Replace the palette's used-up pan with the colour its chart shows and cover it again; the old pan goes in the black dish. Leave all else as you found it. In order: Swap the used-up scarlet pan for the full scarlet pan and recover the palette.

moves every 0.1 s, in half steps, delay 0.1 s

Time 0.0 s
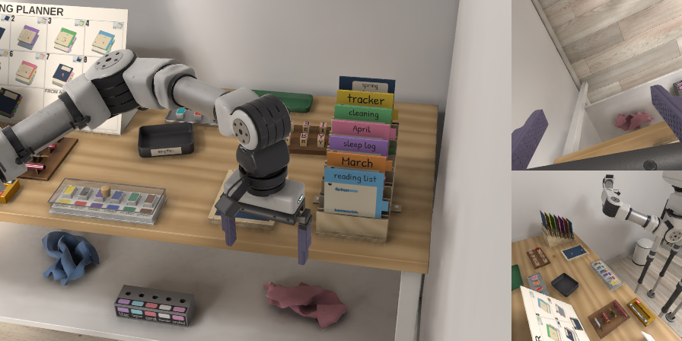C536 R489696467500600500409500541110e429654532

hold
R492500510502498500500
R479500526504496498500
R461500547508492498500
R445500565510488498500
R435500575512488498500
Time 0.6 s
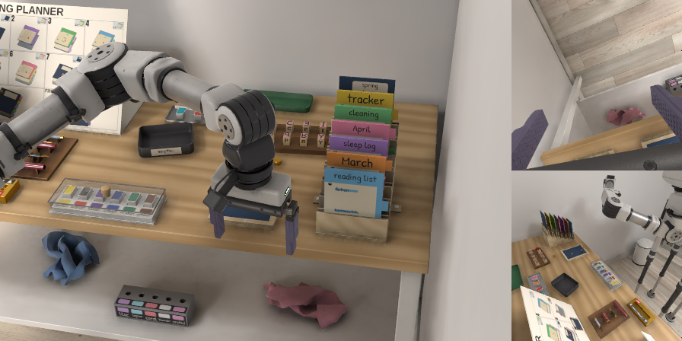C536 R481696476501600505406499535110e422652540

R432500579514486498500
R432498581514486498500
R432498581514486498500
R430500581514486498500
R430500581514486498500
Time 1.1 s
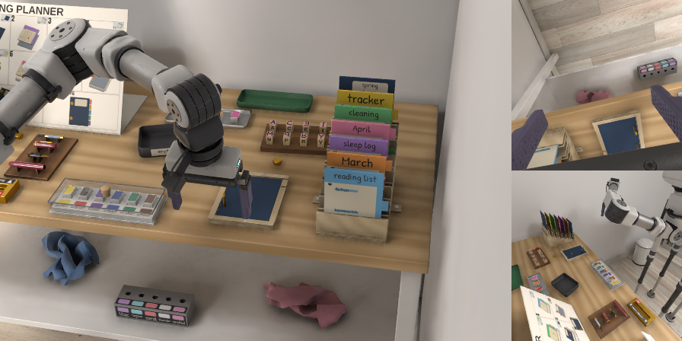C536 R461696500503598519402499522110e402647555

R430500583514486498500
R432498581514486498500
R434498579512486498500
R435500577512486498500e417502528
R445500563512488500500e430504521
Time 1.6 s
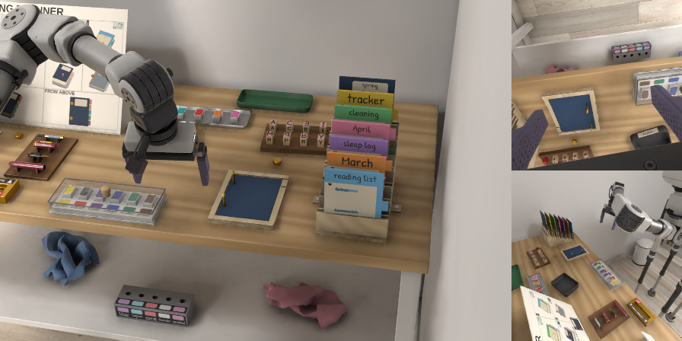C536 R445696519503595530401500510110e378646565

R461500545508492500500
R479498526506496500500
hold
R498500502
hold
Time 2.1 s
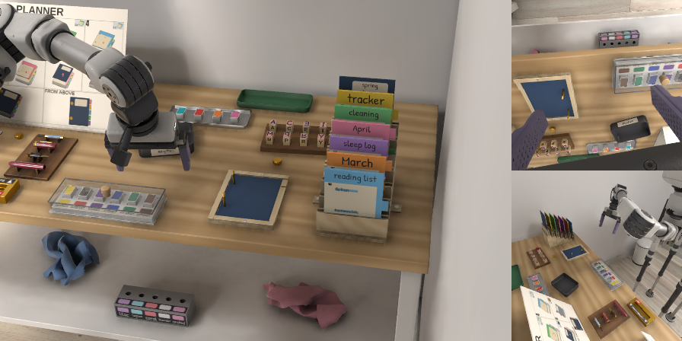C536 R439695526502594534400500506110e371646567

hold
B502497502
B506490506
B512481512
B517473518
B520468522
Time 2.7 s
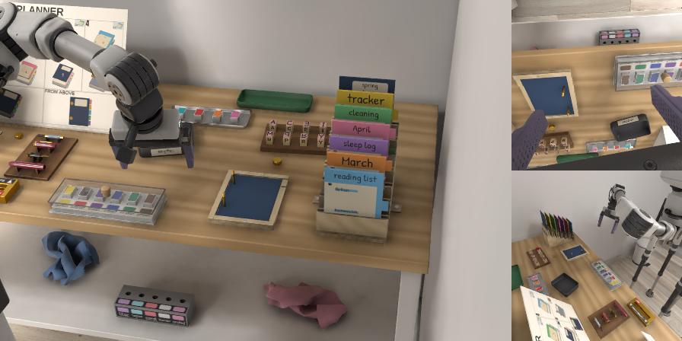C536 R443695529502594535400500504110e375646569

B522465523
B522466522
B519470520
B515477516
B509486510
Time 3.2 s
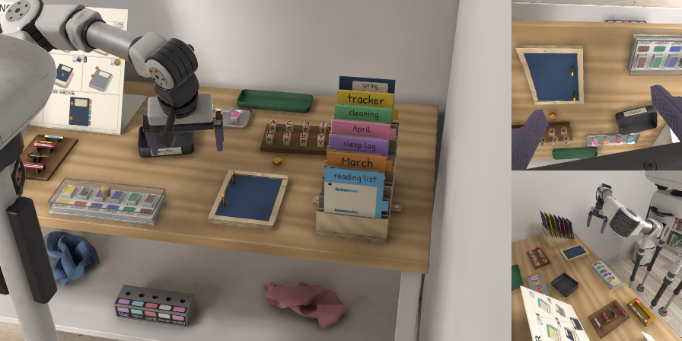C536 R455696542499594534400500496110e383646576

hold
hold
R496500500500500500460 B500500500
R484510506496502500460
R466522515492506500460
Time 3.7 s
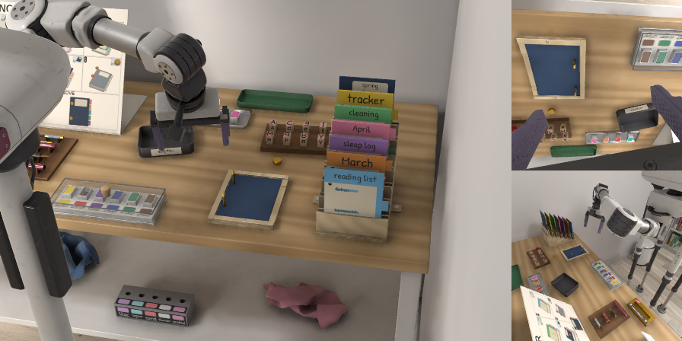C536 R455696544498594534400500495110e382647577

R442532523490510500460e412510500
R427538527488512502460e388518498
R419544532484512502470e382548496
R417548534482512502500e374546484
R415548532484512502500e371534468
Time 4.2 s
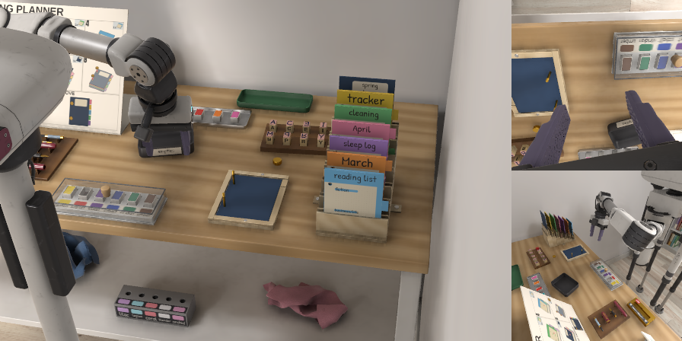C536 R438706551500597523400499505046e353656576

R415546530484514502500e377544460
R417546532484514502500
R417546534484512502500
R419544532484512502500
R425540527486512502500
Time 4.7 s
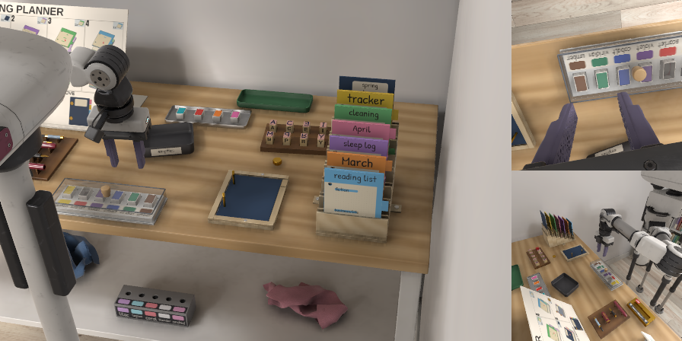C536 R413720560501600506402500518044e323671563

R440532523490510502500
R460522517494506502500
R480510508
R494502502
R500500500500500500500
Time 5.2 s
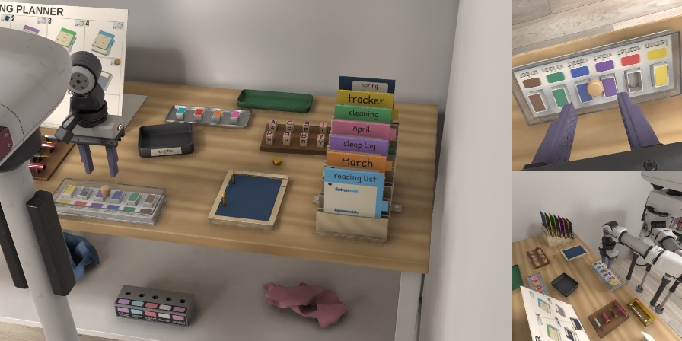C536 R404725564500600500403500523044e314677555

R500500500
hold
R500502500
R502518498
R502534496
R502542496
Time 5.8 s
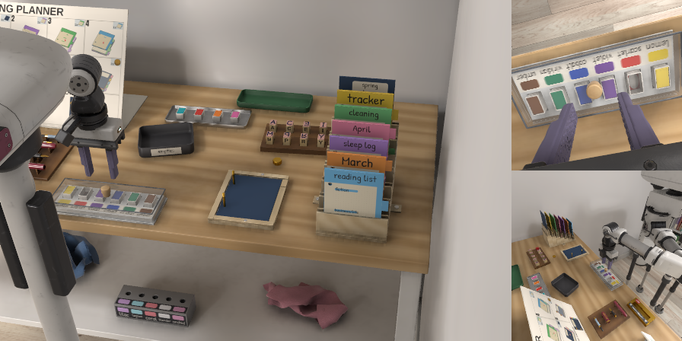C536 R404728563500600500403500524044e314678555

R502542496
R502538498
R500530500
R500518500
hold
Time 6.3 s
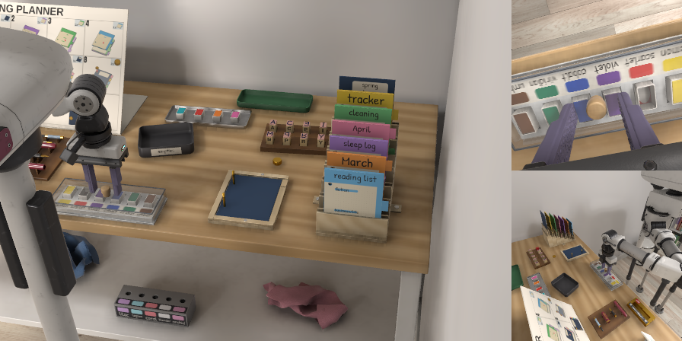C536 R405737563500600500403500523044e314683555

hold
R500498500500500500468
hold
R500500500
hold
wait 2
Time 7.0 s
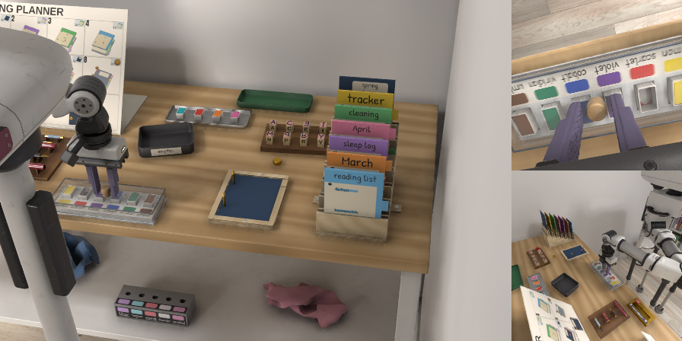C536 R405737563500600500403500523020e314683555

hold
hold
R500484500
R500468500500500500490
R500458500
R504454504
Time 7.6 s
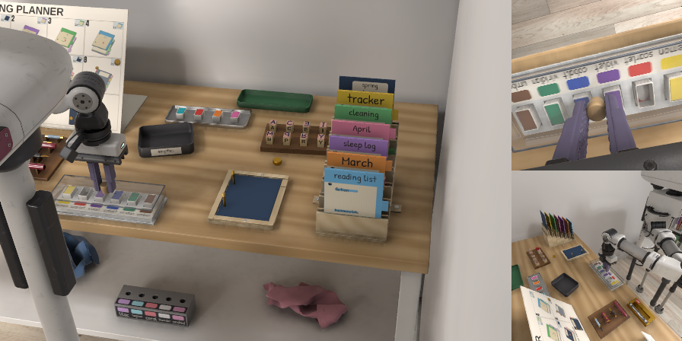C536 R405733563500600500403500523019e314680555

R520460526
R541472549
R555486565
R561494573500500500500
R559500573e561504545
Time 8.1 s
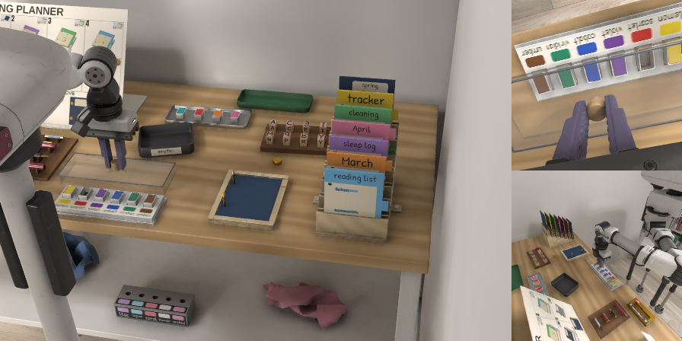C536 R416725576500600500403500524019e326675566

R555504567
R539514547
R520524526
R506518510
hold
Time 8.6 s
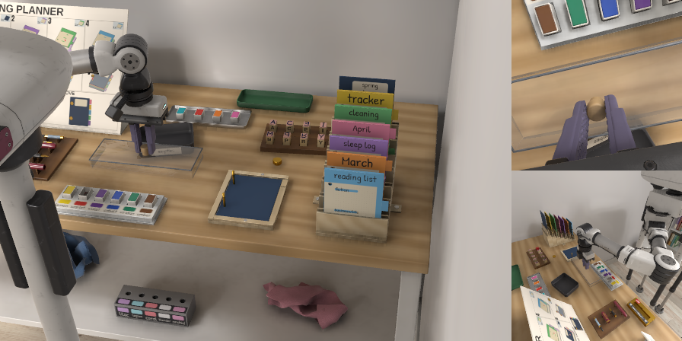C536 R424729586500600500403500523019e335677571

hold
hold
R500516500
R500532500
R500538498
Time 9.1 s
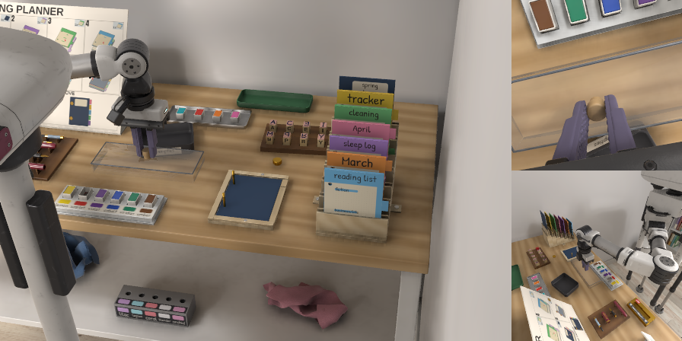C536 R424733587500600500403500524019e335679571

R500534500
R500528500
R500520500500500500521
R500510498
hold
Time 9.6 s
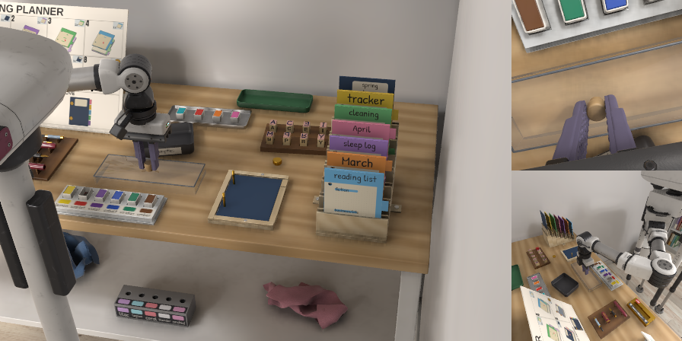C536 R424739587500600500403500524019e335682571

hold
R500502500
hold
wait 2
R500480500
R496462498500500500487
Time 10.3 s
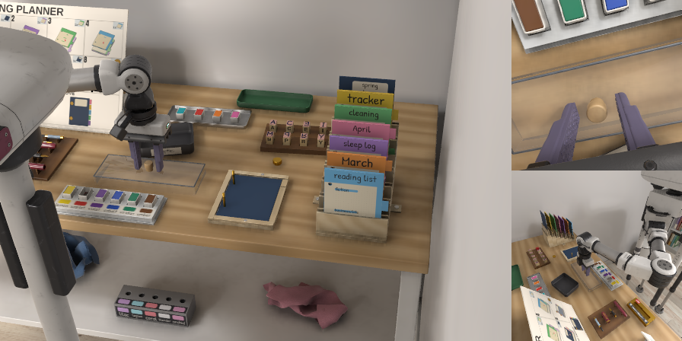C536 R424737587500600500403500524040e335681571

R480452488
R460454479
R437472465
R421492458
R415500456e419514436
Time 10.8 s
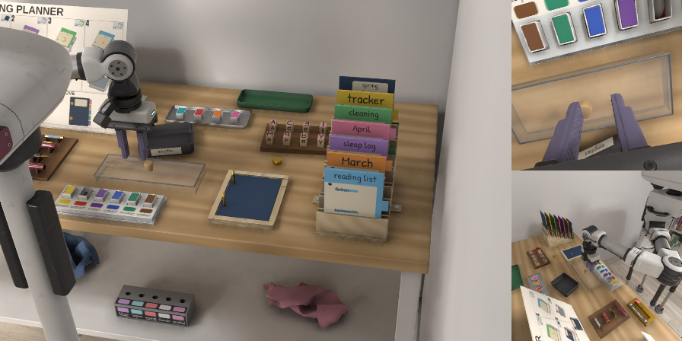C536 R414729581500600500403500524027e323677563

R415502454
R419506456
R429512461
R454522475
R478528488
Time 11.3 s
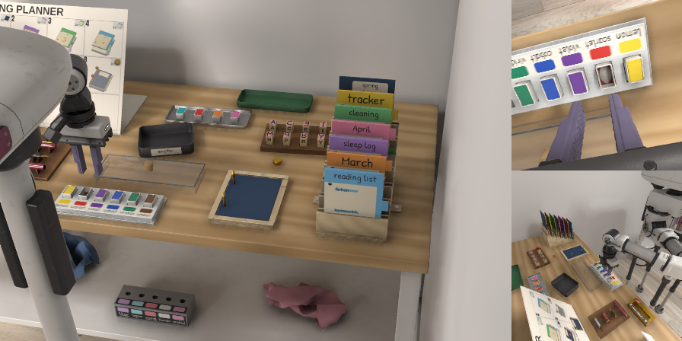C536 R393730570500600500403500523027e306681545

R494520496
R498506500500498500500
R500500500
hold
R502502500
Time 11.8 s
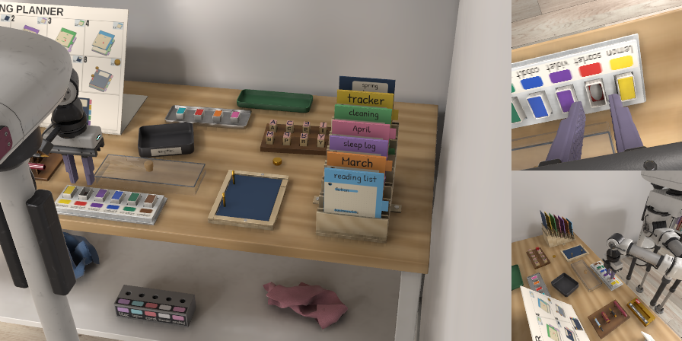C536 R392734569500600500403500523027e305682544

R502512500
R500524500
R500528500
R500528500
R500524500
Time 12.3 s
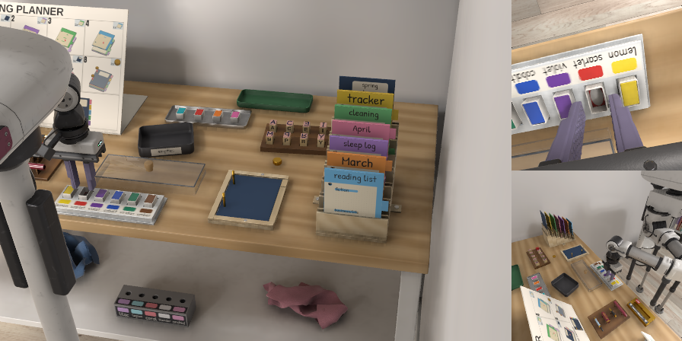C536 R392739569500600500403500523027e305685544

R500520500
R500512500
hold
hold
R500500500500500500486
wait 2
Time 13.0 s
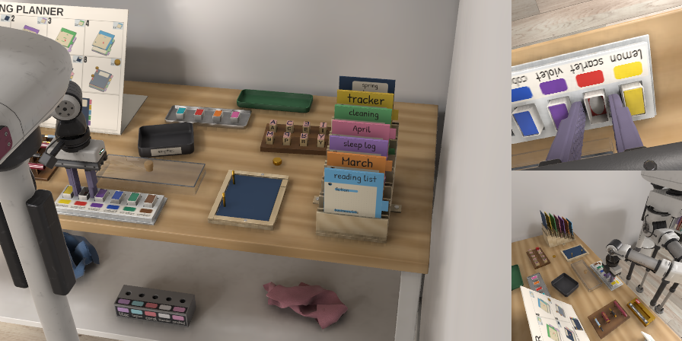C536 R392742569500600500403500523027e305686543

hold
hold
hold
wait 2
R500484500500500500490
R500466500
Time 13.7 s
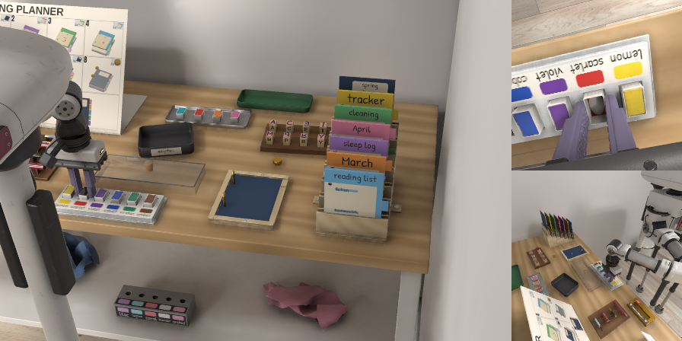C536 R392741569500600500403500523019e305685543

R504448504
R510440514
R527446537e531476541
R543460559
R553478573
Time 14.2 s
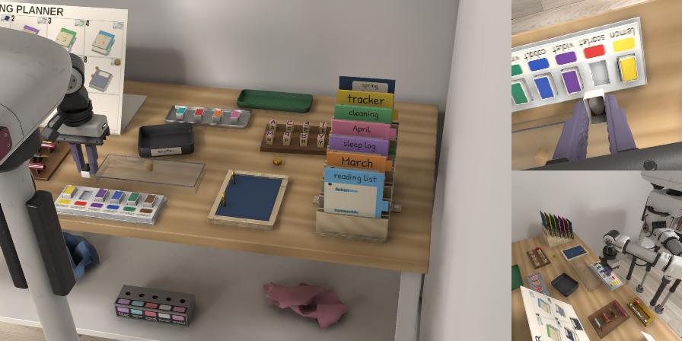C536 R399727578500600500403500523019e311679551

R558492579
R560500581
R560502583
R560502583
R560500581
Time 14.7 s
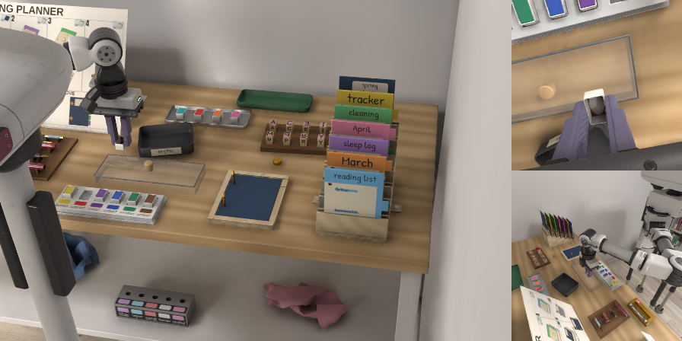C536 R413727598500600499403500523019e329676567

R560500581
R560502581
R555506577
R549510569
R533520547
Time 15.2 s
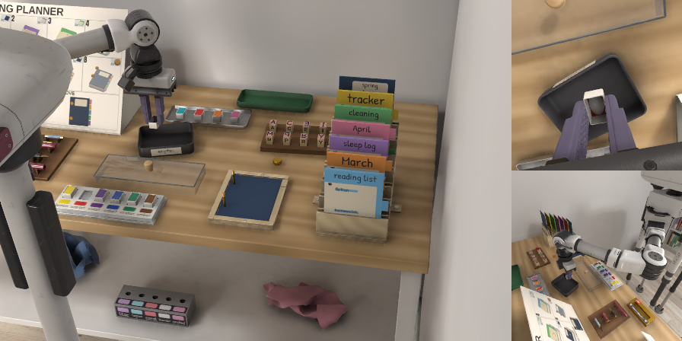C536 R430728620500600499403500523019e348675577

R516528524
R504522510
hold
hold
hold
R500520498
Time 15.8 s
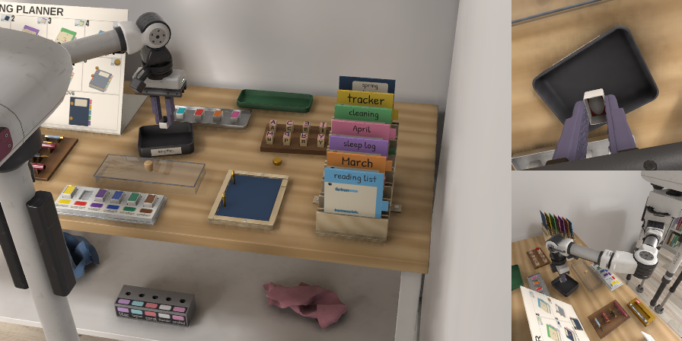C536 R431731622500600500403500523019e351677578

R498538496
R498546496e496530498
R498544496500498500500
R500538498
R500526500500500500510
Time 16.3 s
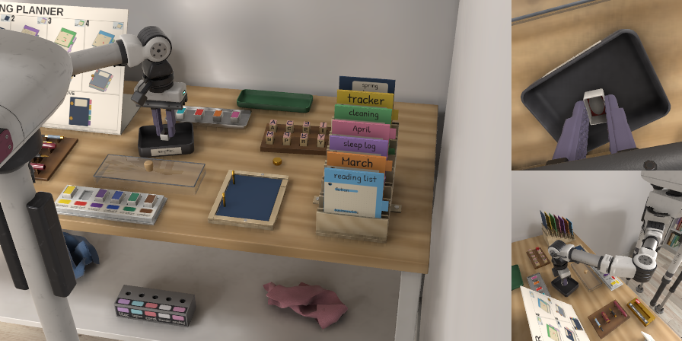C536 R431742621500600500402500522019e351683578

R500512500
hold
hold
R500500500
hold
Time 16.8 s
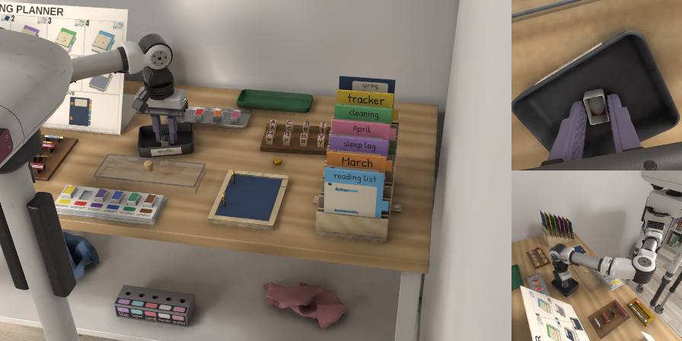C536 R431744621500600500403500522029e351684578

hold
hold
R500482500
R500460500
R502442506
R508436516
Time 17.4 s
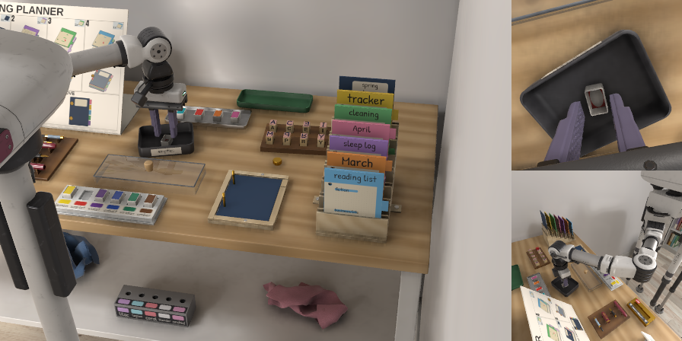C536 R431736621500600500403500522029e351680578

R525450542
R541472565
R552490579
R552498583
R550502581
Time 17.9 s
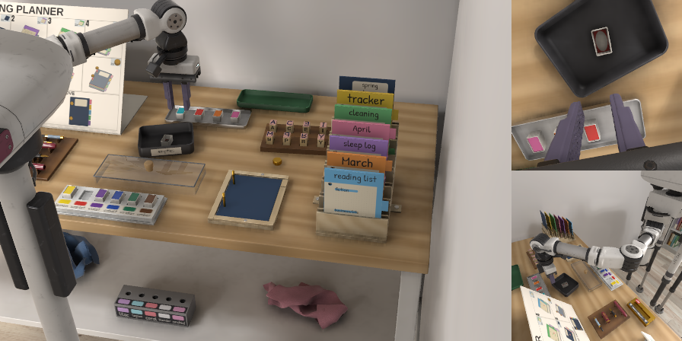C536 R441729638500600499403500522029e370676582

R543506573
R531518551
R515526528
R504520510
hold
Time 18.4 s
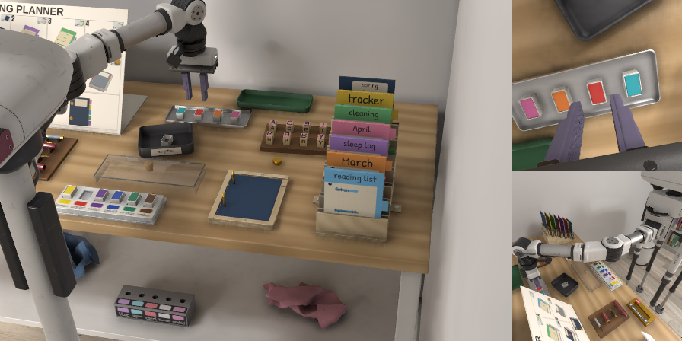C536 R448732649500600499403500522029e387677582

hold
R500502502
hold
hold
R502516500500498500500
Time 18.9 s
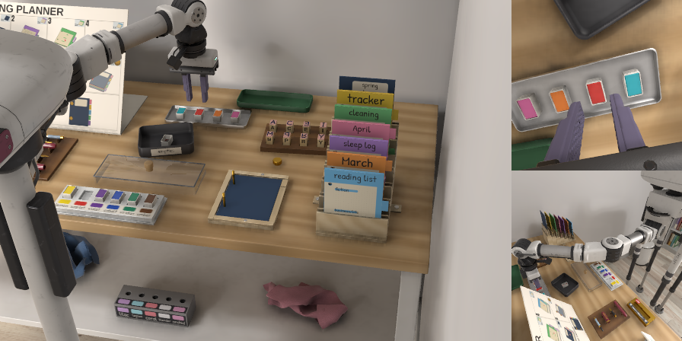C536 R448733649500600500403500522029e387677582

R502532500
R502538502500498500500
R502536502
R502532500
R500524500
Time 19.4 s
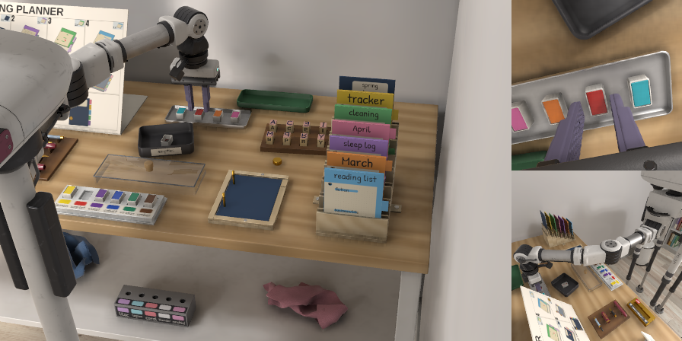C536 R448742650500600500402500521029e388682582

R500512500
hold
hold
R500500500500500500484
hold
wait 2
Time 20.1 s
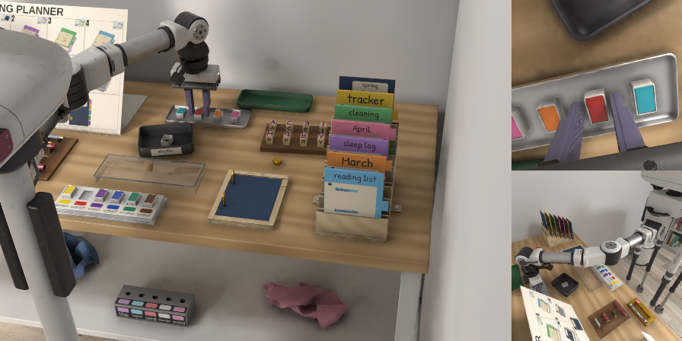C536 R448743650500600500402500521020e388682582

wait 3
R500500500500500500490
hold
hold
R500484500
R500466500
R496446496
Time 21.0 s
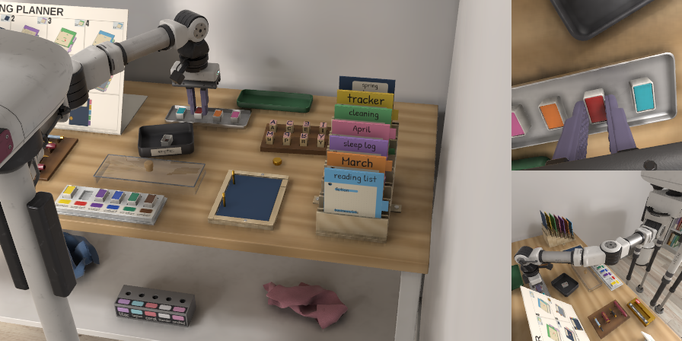C536 R449740650500600500402500521019e388681582

R490436486
R473440465
R457452441
R447474423
R442492417e394506488
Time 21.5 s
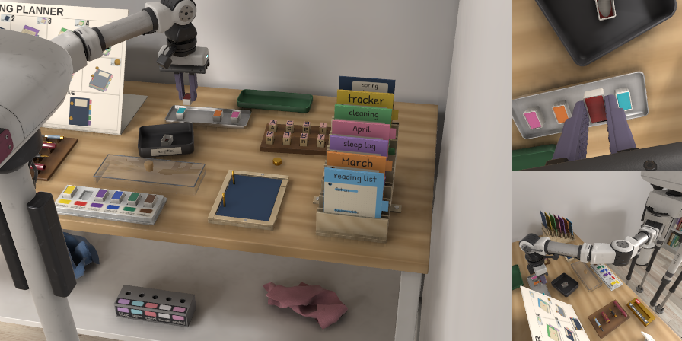C536 R440727638500600501402500521019e369674582

R440500415
R440502415
R440502413498502500500
R440502413
R440502415
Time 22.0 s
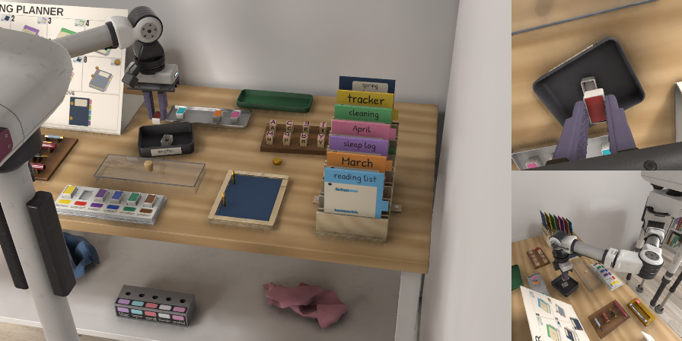C536 R423727613500600501402500522019e343676575

R440502415
R440500415
R440500415e429508453
R442502415e433512451
R442502413498502500500e431512445
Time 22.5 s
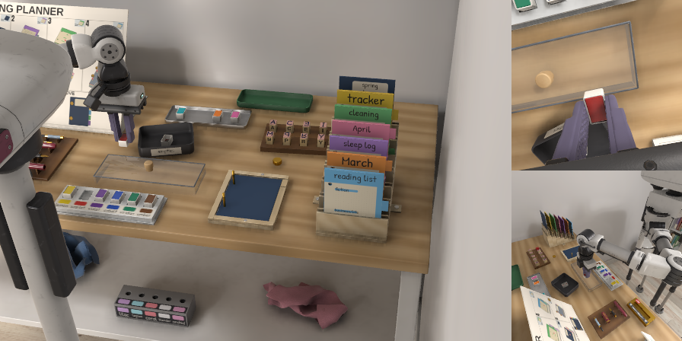C536 R408727592500600501402500522019e323677563

R440500413
R440504415
R447516423
R455528435
R471536459
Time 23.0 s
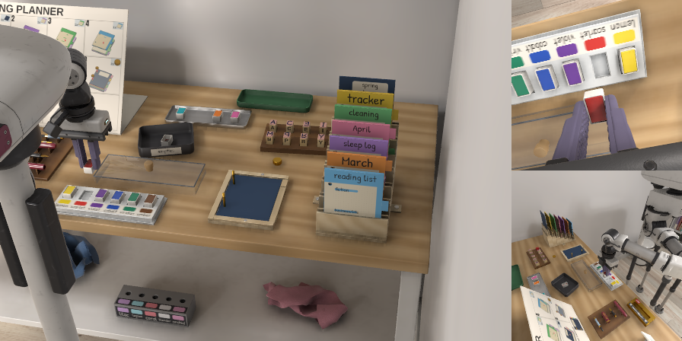C536 R393730571501600501403500523019e307680546

R488536482
R498524496
hold
hold
hold
R500516500
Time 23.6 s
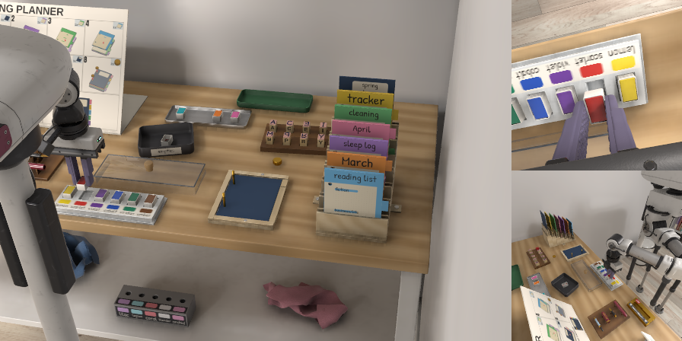C536 R392735569501600500403500523019e305682544

R500530500
R500530500
R500522500
R500516500
R500514500
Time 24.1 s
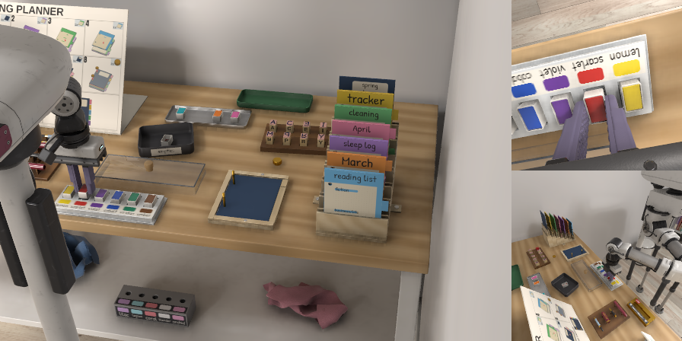C536 R392741569500600500403500523019e305685543

R500510500
hold
hold
R500502500500500500510
R500502500500500500508
hold
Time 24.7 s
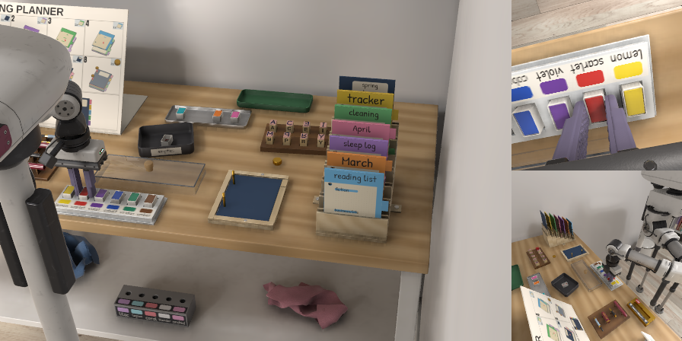C536 R392742569501600500403501523019e305686543

hold
R500490500
R500472500e500492502
R506450504500500502517e506482514
R520432512
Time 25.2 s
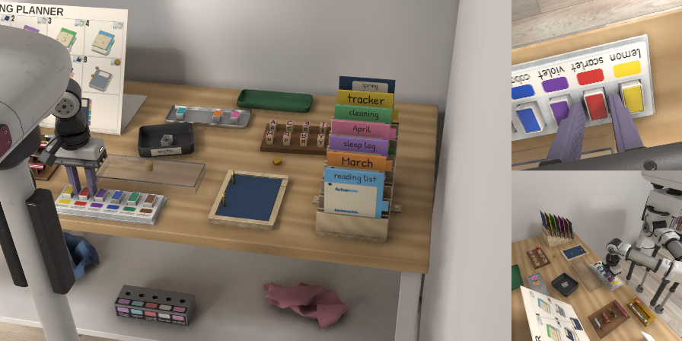C536 R392738569501600500403500523027e305684544

R542436521500502500500
R565458535
R579480544
R585492548
R585498546
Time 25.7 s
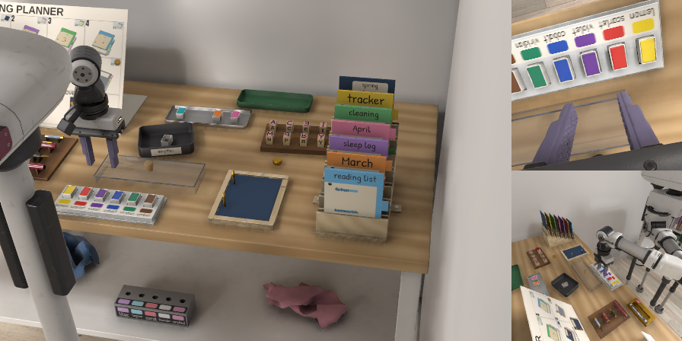C536 R409727579500600500403500523044e321677562

R581500542
R565504535
R542512523
R520512514
R508506506
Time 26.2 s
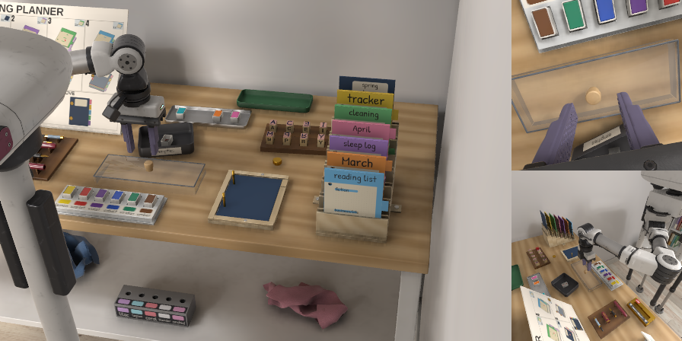C536 R424728586500600500403500523044e335677571

hold
hold
hold
R500514500
R500530500
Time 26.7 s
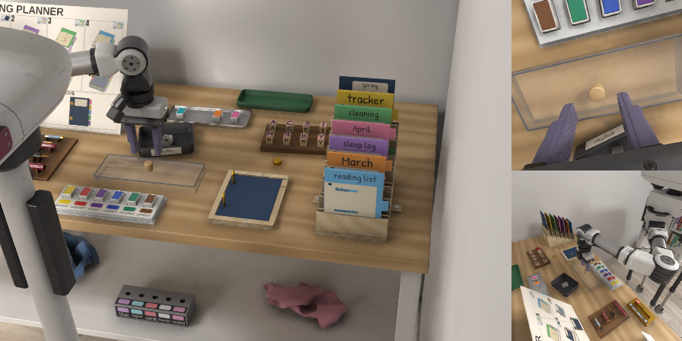C536 R424729587500600500403500523044e335677571

R500536500
R500534500
R500530498
R500524498
R500514500
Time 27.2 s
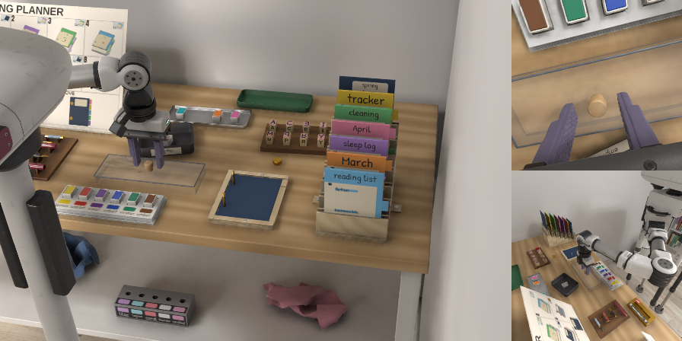C536 R425738586500600500403500523044e335681571

hold
hold
R500500500500500500468
hold
hold
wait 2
